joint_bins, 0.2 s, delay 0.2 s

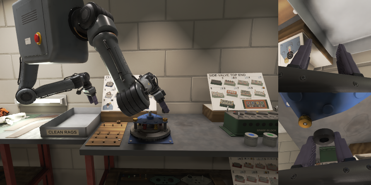R joints -10 33 -12 120 7 -91 66, 420 -372 158, 32 -39 -86, 77 64 0, 40. L joints -17 11 -20 128 36 -89 -21, 365 198 146, 32 -5 -95, 14 99 0, 52. Torso joints 558. Base. Camera -397 -722 419, 82 54 -18, 55 -84 -2

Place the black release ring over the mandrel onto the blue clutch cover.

139 135 103 136 124 115 154 4 128 128 128 128 128 128 128 142 128 128 128 128
